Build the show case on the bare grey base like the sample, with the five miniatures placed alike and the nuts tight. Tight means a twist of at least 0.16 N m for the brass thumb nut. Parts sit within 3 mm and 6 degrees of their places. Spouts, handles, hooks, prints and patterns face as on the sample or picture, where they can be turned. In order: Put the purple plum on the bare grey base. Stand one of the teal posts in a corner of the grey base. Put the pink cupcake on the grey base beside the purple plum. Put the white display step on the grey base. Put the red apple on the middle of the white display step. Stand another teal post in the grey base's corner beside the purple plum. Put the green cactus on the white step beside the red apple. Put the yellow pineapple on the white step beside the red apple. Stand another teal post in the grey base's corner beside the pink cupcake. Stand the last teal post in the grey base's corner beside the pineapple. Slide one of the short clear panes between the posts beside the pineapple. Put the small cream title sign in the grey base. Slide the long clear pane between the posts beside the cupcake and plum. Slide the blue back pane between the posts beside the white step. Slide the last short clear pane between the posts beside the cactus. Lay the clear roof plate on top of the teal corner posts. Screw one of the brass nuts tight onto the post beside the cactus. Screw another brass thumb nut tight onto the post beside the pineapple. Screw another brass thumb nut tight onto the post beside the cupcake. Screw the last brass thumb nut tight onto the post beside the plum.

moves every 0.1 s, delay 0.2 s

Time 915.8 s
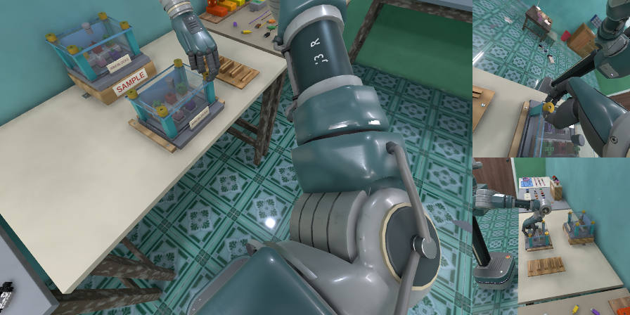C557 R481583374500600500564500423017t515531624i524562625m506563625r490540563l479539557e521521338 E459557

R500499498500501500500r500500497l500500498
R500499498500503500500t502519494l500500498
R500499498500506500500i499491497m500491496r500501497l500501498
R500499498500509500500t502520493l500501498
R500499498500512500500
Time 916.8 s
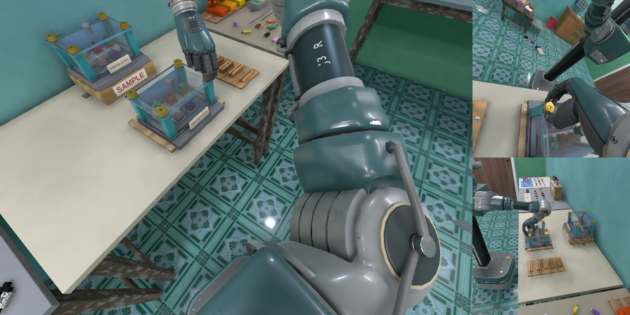C557 R481583373500600500543500410016t513531624i524561625m507564625r490541557l478541551e524524339 E459557

R500499499500516500500
R500499498500516500500
R499499498500515500500e510508502
R499499498500514500500t508523492
R499499498500513500500
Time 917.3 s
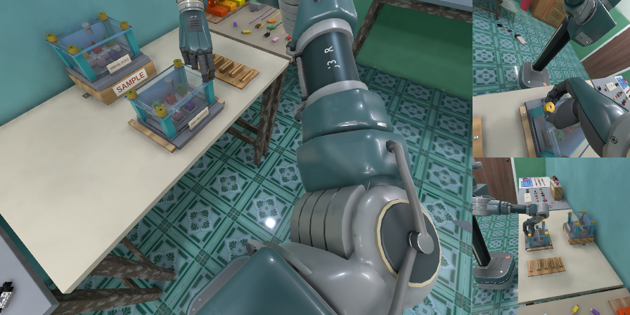C557 R481583373500600500515500401016t512532624i525560625m507564625r490543556l478542551e530527341 E459557

R500499498500511500500
R500499498501509501500t509523491i497492497m499486494
R500499498501506500500
R499499499500503500500
R499499499
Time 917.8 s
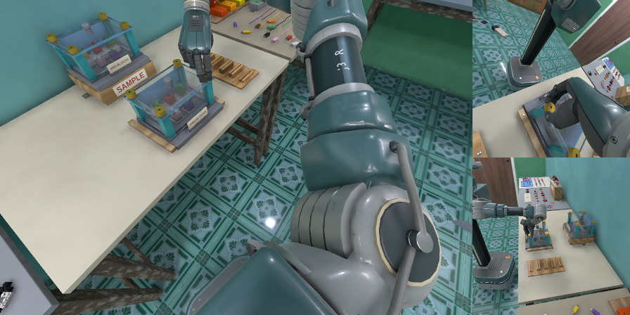C557 R480583373500600500493500400015t512532624i524559624m507565625r490543556l478542551e535529341 E459557

Rt510523492
hold
hold
Rt505514496i499495499m499491497
Rt500502500i500499500m500498500
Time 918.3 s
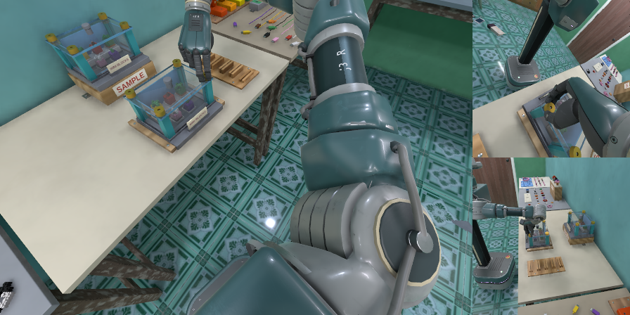C557 R480583373500600500491500400015t513532624i523560624m507565625r490543556l478542551e535529341 E459557

Rt499499500i500501500m500501500
Rt500499500i500502500m500501500
Rt500499499m500502499
Rt501498500i500503500m500502500
Rt501494500i500507500m500505500r500498502l500499501
Rt502495500i500509500m499504500r500499504l501497503
Ri500506500m499501499r500497505l500498505
Rm499499500r500499506
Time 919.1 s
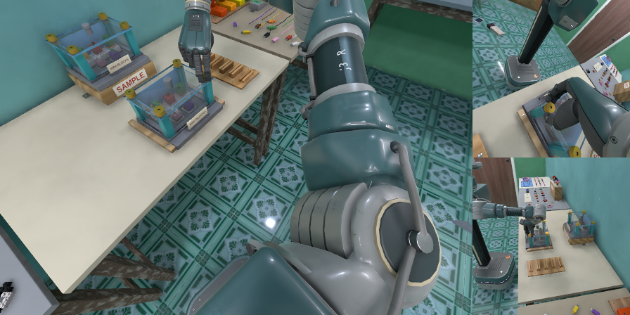C557 R480583373500600500491500400025t513527624i524565625m507569626r490542556l478541551e535529341 E459557

Rm500499500l500500502
Rr500501503l501500502
Rt501499501r500500502
Rr500500502l500500502
Rl500500502
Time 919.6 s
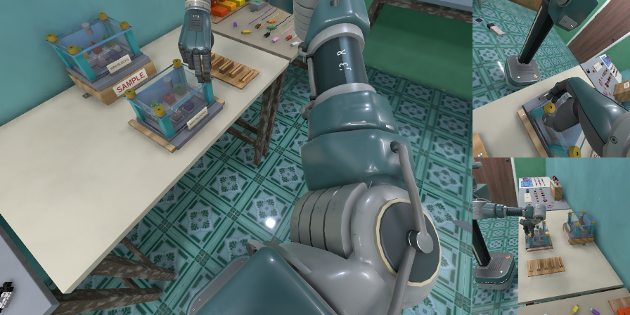C557 R480583373500600500491500400032t515524624i524571625m506570625r490541564l479539557e535529341 E459557

R500499498500497500500
R498497498500490500500
R497496498501480500500
R498498498501468500500e475494498
R500500498500461500500e469482494
R500499498500463500500e471477491
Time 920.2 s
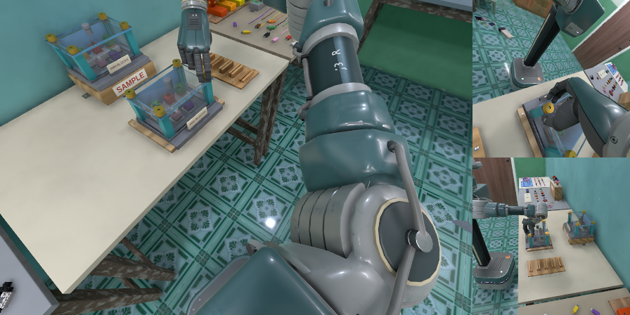C557 R480582373500600500506500400032t515523625i524571625m506570625r490541566l479539559e532529341 E459557

R501498498500470500500
R501500499500480500500e489494497
R501502500500489500500
hold
hold
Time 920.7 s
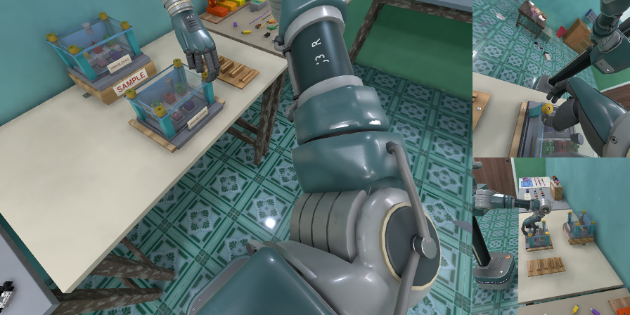C557 R480582373500600500561500420032t515523625i524571625m506570625r490541566l479539559e521521338 E459557

hold
R499500498t500505500i500497501m500496500
R498500499501499500500t500506500i500492501m500490500
Rt500506500i500490500m500493500
R500499498500500500500t500505500i500493500m500495500
Rt500502500i500498500m500500499
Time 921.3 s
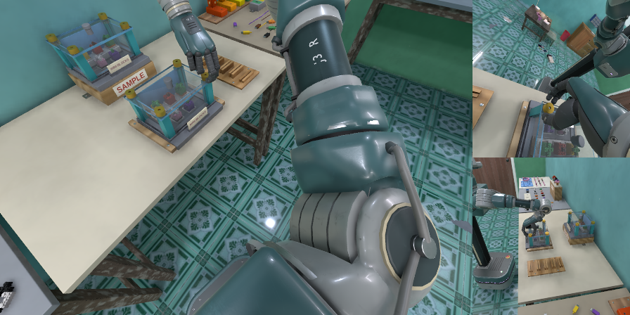C557 R480583373500600500564500423025t515527625i524568626m506566625r490541566l479539559e520521338 E459557

R500499499500502500500t500511496i499495498m499494497r500500499l500500499
R500499499500505500500t502522492i498490496m499489495r500500497l501500498
R500499498500508500500t503527489i498487495m499485494l501501497
R500499498500511500500t502519494i499491497m500489496r500500497
R500499498500514500500r500500497l501500498
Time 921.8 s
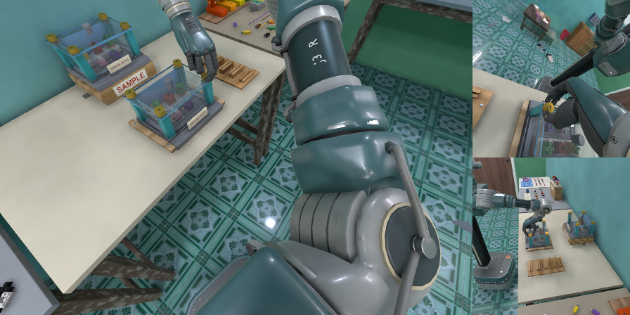C557 R480583374500600500561500421017t515531624i524561625m506564625r490541565l479539558e521521338 E459557

R499498498500516500500t502521492i498490497m500487495r500500497l500500498e506511504
R499499498500516500500t504525490i498490496m499486494r500500497l500500498
R499499498500516500500t505527490i497489496m498484493r500500497l500500498e509512504
R499498498501517500500t507526490l500501498
R499499498500516500500t508525490i498491496m499484493r500501498l500501498
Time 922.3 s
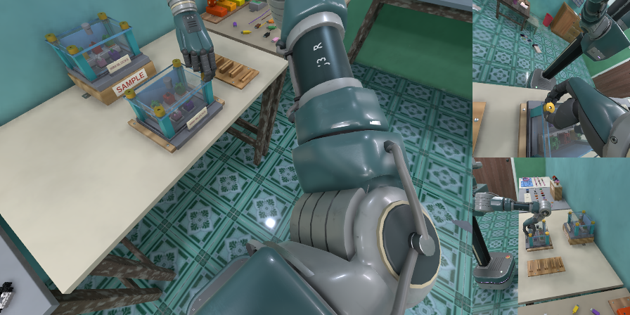C557 R480583373500600500539500408016t512531624i524559625m507564626r490540560l479540554e523524340 E459557

R498499497500516500500t510524491i498491497
R498499497500515500500i498492497m500485493r499501498l500501499e511509502
R499499497501514501500t510523491r499501499l500501499
R499499498501514501500t511523492m499486494
R498499498500513500500r500502499
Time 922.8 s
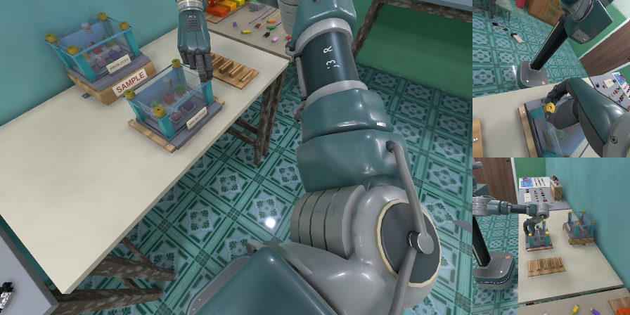C557 R480583373501600500512500401015t511531624i524559625m506564625r490541557l479541552e529528341 E459557

R498499498500510500500
R498499498500507501500
Rt513522492
R498499498500502500500
hold
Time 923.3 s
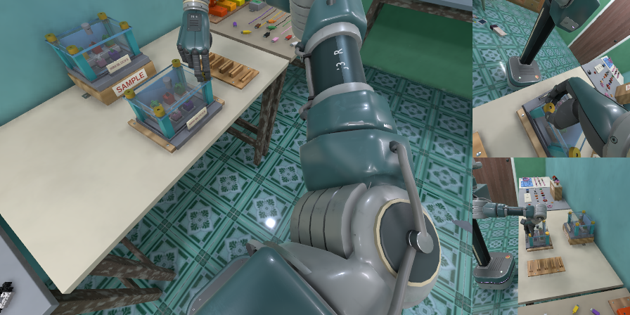C557 R480583373500600500492500400015t510531624i524559625m506564625r490543556l478542551e534529341 E459557

hold
Rt507512497i499496499m500493498
Rt499500500i500499500m500500501
Rt500499500i500501500m500501500
Rt500499500i500502500m500502500
Rt501499499i499502499m500502499
